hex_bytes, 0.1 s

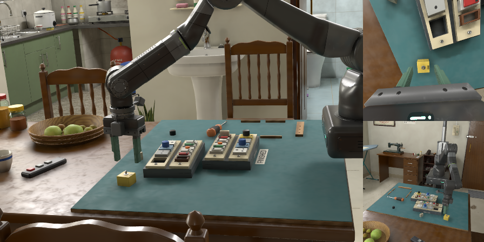R -187 485 1422, 0 100 0, 91 0 -41, 56. Base. Camera 573, -2 26 96, 100 7 0

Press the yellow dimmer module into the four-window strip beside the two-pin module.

7D47F88378008008007E3800800800
